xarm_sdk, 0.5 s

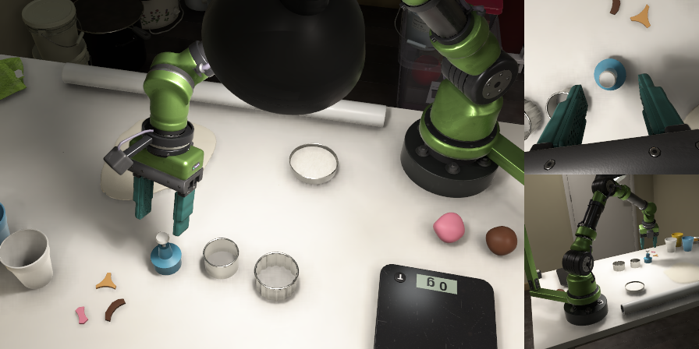R 521 -95 103, 26 14 -95, 48 -88 0, 56. Camera 701 441 799, -37 -56 -74, -83 55 0
arm.set_servo_cartesian([521.1, -95.3, 103.2, -180.0, -17.4, 28.5])
arm.set_gripper_position(506)

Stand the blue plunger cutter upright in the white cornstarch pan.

arm.set_servo_cartesian([531.6, -84.4, 60.3, -180.0, -17.5, 28.5])
